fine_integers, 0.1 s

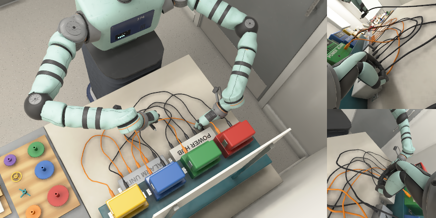R 473 -120 138, 0 0 -100, -2 100 0, 0, tips 14 33 90, 16 44 92, 5 38 53. L 545 85 19, 1 -15 -99, -14 98 -14, 0, tips 16 -32 90, 16 -44 92, 5 -38 53. Base. Camera 850 -384 1290, -32 27 -91, 50 86 8
47287,-11952,13752,-376,31377,5,0,1419,3278,9032,1573,4440,9233,531,3788,5297,54513,8492,1884,2142,-31223,2286,0,1638,-3192,9020,1586,-4369,9237,504,-3816,5267,0,0,0

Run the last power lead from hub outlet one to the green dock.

47630,-11340,13661,-309,31450,1,40,1827,5367,7535,2080,2431,7515,530,3792,5290,54725,8524,1964,2157,-31209,2266,51,1855,-5321,7580,2117,-2365,7480,502,-3819,5262,-11,2,1
